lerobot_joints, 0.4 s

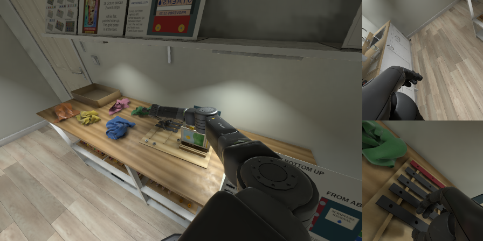R joints 71 37 -83 54 42 -76 93, 610 -429 41, 0 0 -100, 38 -92 0, 28, tips 15 25 124, 24 68 126, 6 68 126, -10 41 66, -22 39 59. L joints 98 94 -59 141 83 -105 70, 277 381 343, 0 0 -100, -87 -50 0, 96, tips 15 12 123, 21 -106 124, 4 -106 125, -13 -107 122, -28 -104 102. Torso joints 375. Base. Head -43 39. Camera 55 -58 620, 57 -54 -62, -68 -73 0
{"right_j1.pos": 70.6, "right_j2.pos": 37.1, "right_j3.pos": -83.1, "right_j4.pos": 53.8, "right_j5.pos": 42.2, "right_j6.pos": -76.2, "right_j7.pos": 93.5, "right_grip.pos": 29, "right_thumb_x.pos": 15.0, "right_thumb_y.pos": 25.4, "right_thumb_z.pos": 124.4, "right_index_x.pos": 24.2, "right_index_y.pos": 68.0, "right_index_z.pos": 125.7, "right_middle_x.pos": 6.5, "right_middle_y.pos": 68.0, "right_middle_z.pos": 125.5, "right_ring_x.pos": -9.8, "right_ring_y.pos": 40.6, "right_ring_z.pos": 65.9, "right_little_x.pos": -21.6, "right_little_y.pos": 38.9, "right_little_z.pos": 59.4, "left_j1.pos": 98.0, "left_j2.pos": 93.9, "left_j3.pos": -58.8, "left_j4.pos": 140.9, "left_j5.pos": 83.5, "left_j6.pos": -105.3, "left_j7.pos": 70.5, "left_grip.pos": 100, "left_thumb_x.pos": 15.1, "left_thumb_y.pos": 12.0, "left_thumb_z.pos": 123.1, "left_index_x.pos": 21.1, "left_index_y.pos": -105.7, "left_index_z.pos": 124.2, "left_middle_x.pos": 4.0, "left_middle_y.pos": -106.2, "left_middle_z.pos": 125.3, "left_ring_x.pos": -12.5, "left_ring_y.pos": -106.9, "left_ring_z.pos": 121.5, "left_little_x.pos": -28.1, "left_little_y.pos": -104.4, "left_little_z.pos": 102.2, "t1.pos": 375.4, "forward.pos": 0.0, "left.pos": 0.0, "turn_left.pos": 0.0, "pan.pos": -43.2, "tilt.pos": 38.5}

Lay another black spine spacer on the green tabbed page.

{"right_j1.pos": 69.5, "right_j2.pos": 36.6, "right_j3.pos": -83.0, "right_j4.pos": 53.1, "right_j5.pos": 41.6, "right_j6.pos": -75.2, "right_j7.pos": 94.1, "right_grip.pos": 29, "right_thumb_x.pos": 14.9, "right_thumb_y.pos": 25.7, "right_thumb_z.pos": 124.4, "right_index_x.pos": 24.2, "right_index_y.pos": 68.1, "right_index_z.pos": 125.7, "right_middle_x.pos": 6.5, "right_middle_y.pos": 68.0, "right_middle_z.pos": 125.5, "right_ring_x.pos": -9.9, "right_ring_y.pos": 40.8, "right_ring_z.pos": 65.3, "right_little_x.pos": -21.5, "right_little_y.pos": 38.9, "right_little_z.pos": 59.1, "left_j1.pos": 98.0, "left_j2.pos": 93.9, "left_j3.pos": -58.8, "left_j4.pos": 140.9, "left_j5.pos": 83.5, "left_j6.pos": -105.3, "left_j7.pos": 70.5, "left_grip.pos": 100, "left_thumb_x.pos": 15.1, "left_thumb_y.pos": 12.0, "left_thumb_z.pos": 123.1, "left_index_x.pos": 21.1, "left_index_y.pos": -105.6, "left_index_z.pos": 124.2, "left_middle_x.pos": 4.0, "left_middle_y.pos": -106.2, "left_middle_z.pos": 125.3, "left_ring_x.pos": -12.5, "left_ring_y.pos": -106.9, "left_ring_z.pos": 121.5, "left_little_x.pos": -28.1, "left_little_y.pos": -104.4, "left_little_z.pos": 102.2, "t1.pos": 375.4, "forward.pos": -0.1, "left.pos": 0.0, "turn_left.pos": 0.0, "pan.pos": -43.0, "tilt.pos": 38.5}
